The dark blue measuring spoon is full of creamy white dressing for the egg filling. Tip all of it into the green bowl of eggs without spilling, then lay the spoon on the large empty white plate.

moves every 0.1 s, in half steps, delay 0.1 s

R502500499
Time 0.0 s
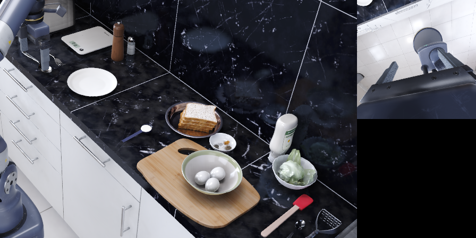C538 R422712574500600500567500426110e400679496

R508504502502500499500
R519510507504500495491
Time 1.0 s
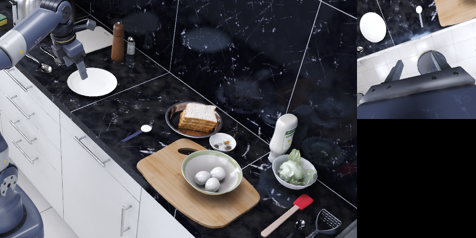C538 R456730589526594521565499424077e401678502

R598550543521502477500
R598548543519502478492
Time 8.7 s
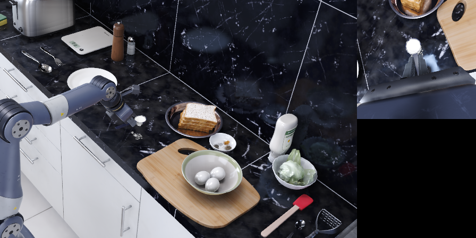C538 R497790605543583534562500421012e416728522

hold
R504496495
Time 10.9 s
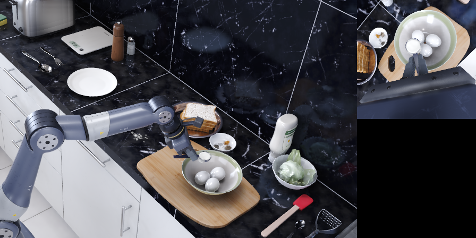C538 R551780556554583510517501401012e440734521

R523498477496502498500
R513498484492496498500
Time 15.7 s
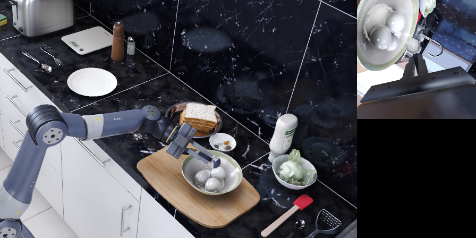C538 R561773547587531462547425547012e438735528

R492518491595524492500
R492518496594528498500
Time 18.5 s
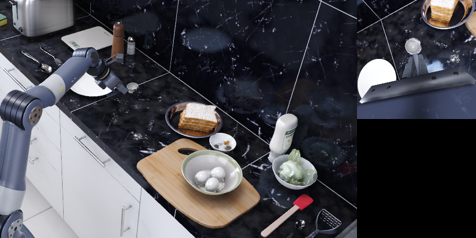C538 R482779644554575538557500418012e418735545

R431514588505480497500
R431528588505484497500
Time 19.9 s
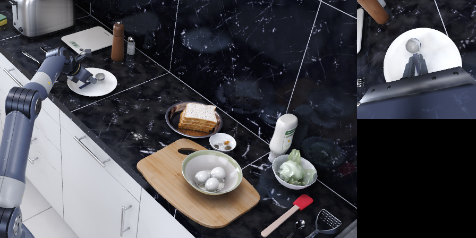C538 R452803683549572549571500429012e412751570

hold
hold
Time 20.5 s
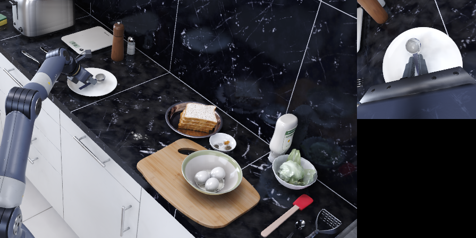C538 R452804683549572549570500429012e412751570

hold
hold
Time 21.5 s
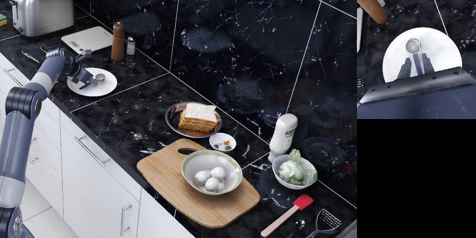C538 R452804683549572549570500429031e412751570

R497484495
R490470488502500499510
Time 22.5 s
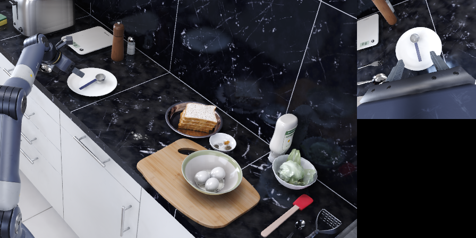C538 R436780666550572549570500429077e404737552

R493490493
hold
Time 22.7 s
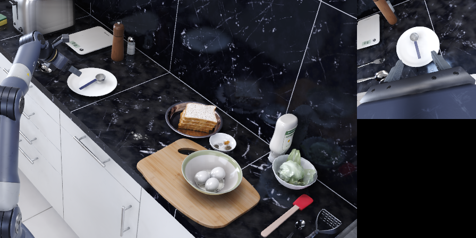C538 R434778665550571549570500429077e404737551

hold
hold
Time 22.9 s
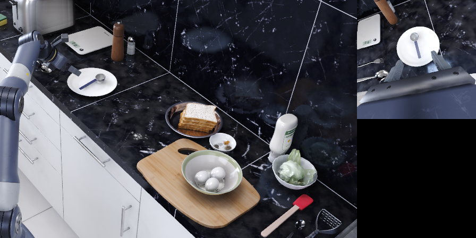C538 R434778665550571549570500429077e404737551

hold
hold
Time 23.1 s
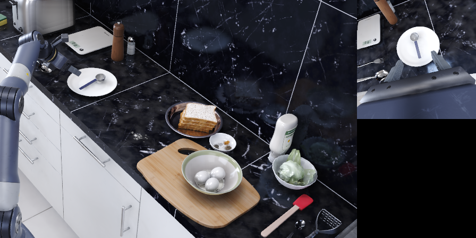C538 R434778665550571549570500429077e404737551

hold
R501500497
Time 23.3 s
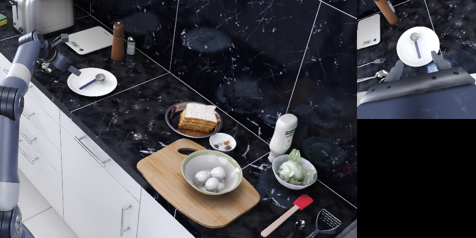C538 R434778665550571549570500429077e404737551

hold
hold
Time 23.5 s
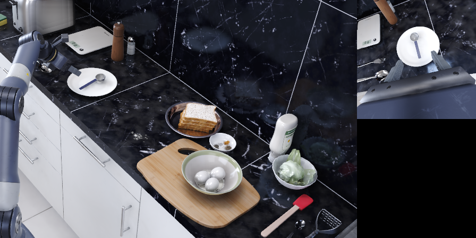C538 R434779665550572549570500429077e404737551

hold
hold
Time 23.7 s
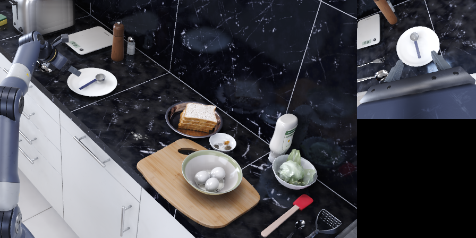C538 R434779665550571549570500429077e404737551

hold
hold
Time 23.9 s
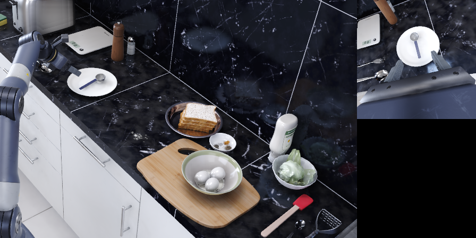C538 R434779665550571549570500429077e404737551

hold
hold
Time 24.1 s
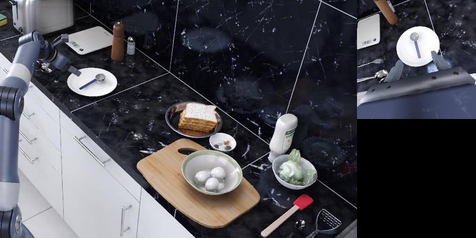C538 R434779665550571549570500429077e404737551

hold
hold
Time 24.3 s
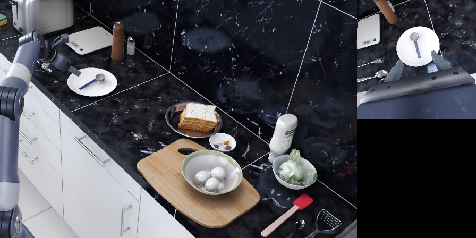C538 R434779665550571549570500429077e404737551

hold
hold
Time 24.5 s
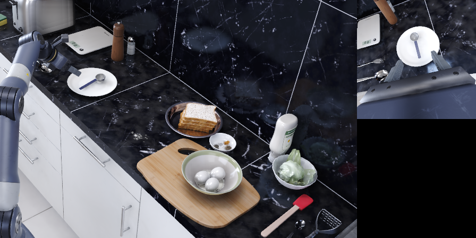C538 R434779665550571549570500429077e404737551

hold
hold
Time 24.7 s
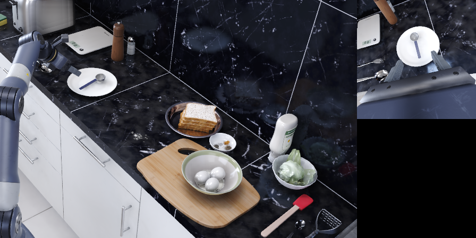C538 R434779665550571549570500429077e404737551

hold
hold
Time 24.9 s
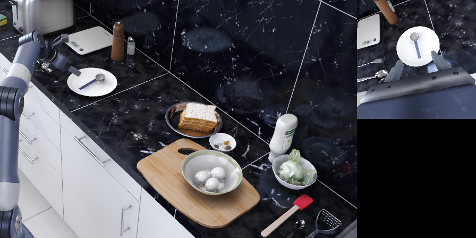C538 R434779665550571549570500429077e404737551

done
